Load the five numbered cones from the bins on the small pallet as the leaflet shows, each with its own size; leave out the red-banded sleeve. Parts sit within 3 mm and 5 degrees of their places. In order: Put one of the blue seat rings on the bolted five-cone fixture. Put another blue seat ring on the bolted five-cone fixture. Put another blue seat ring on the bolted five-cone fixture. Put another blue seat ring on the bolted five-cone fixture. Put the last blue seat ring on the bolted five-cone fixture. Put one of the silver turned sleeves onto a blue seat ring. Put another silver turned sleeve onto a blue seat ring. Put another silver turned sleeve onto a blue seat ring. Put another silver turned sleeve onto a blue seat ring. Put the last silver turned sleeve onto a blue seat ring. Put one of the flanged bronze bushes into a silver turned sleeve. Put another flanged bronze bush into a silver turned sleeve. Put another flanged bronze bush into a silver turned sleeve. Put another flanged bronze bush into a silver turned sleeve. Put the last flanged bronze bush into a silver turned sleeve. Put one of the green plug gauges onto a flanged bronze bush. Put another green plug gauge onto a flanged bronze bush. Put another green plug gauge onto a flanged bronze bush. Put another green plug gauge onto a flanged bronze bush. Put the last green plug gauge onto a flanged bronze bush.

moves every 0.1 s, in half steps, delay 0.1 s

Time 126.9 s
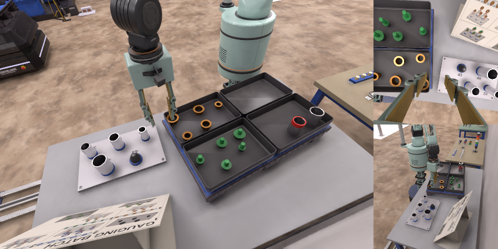C550 R474617361498600499407498465063e518439422

R609498507501498496500
R609498507
R610498505501498496500
R610500505
R612498506
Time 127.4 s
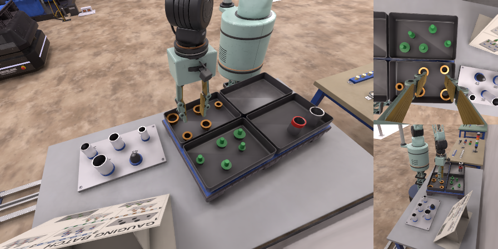C550 R507617363498600499407498463063e535432420

R612500506501498496500
R612500506
R610498505
R610498505
R610500505501498496500
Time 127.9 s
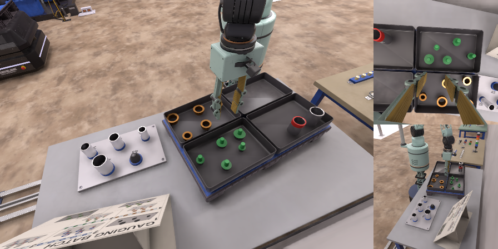C550 R534616364498600500407498462063e554428418

R612500506
R610498505
R612498506500498494500
R610500505
R610500505501498496500
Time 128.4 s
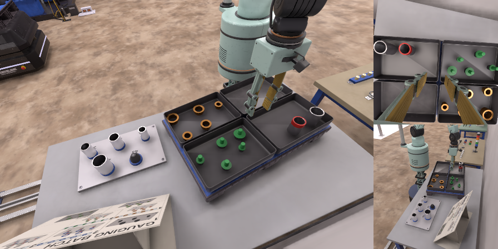C550 R567616366499600500408498461063e574425417

R612500506501498496500
R612498506
R610500505500498496500
R610502505
R605506506
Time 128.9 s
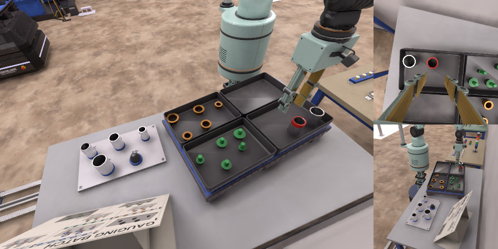C550 R594616367498600499408498460063e594424417

R599508505
R583514503502498494500
R564516502
R537518500
R519514501
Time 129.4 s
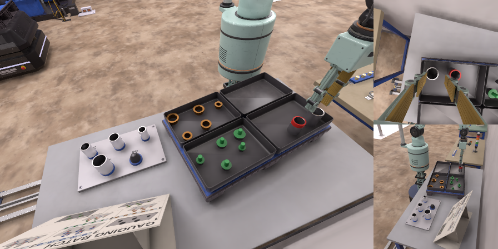C550 R616619368498600500409499459063e607427416

R506508500
R503504499499500497500
hold
hold
hold
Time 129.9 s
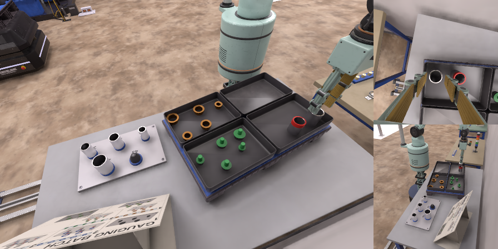C550 R618620368500600500409500459063e608428415

R498508499
R498520499
R498534499
R500540500
R500532500
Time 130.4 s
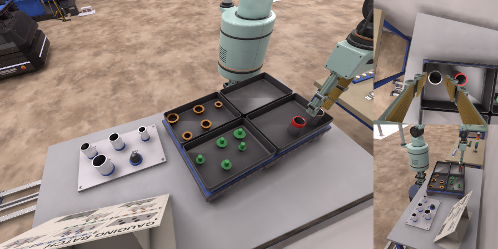C550 R617626368500600500409500459063e608432410

R500520500
R499508502
hold
hold
hold
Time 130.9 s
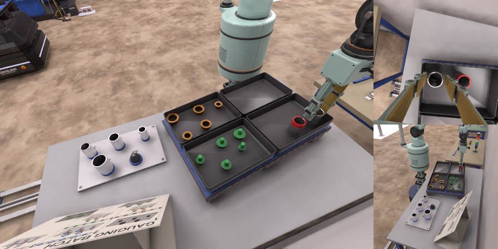C550 R617630368500600500409500459063e609434409

R501500498500500500460
R501500498500500500460
R500500500500500500460
R500500500500500500460
R500500500500500500490
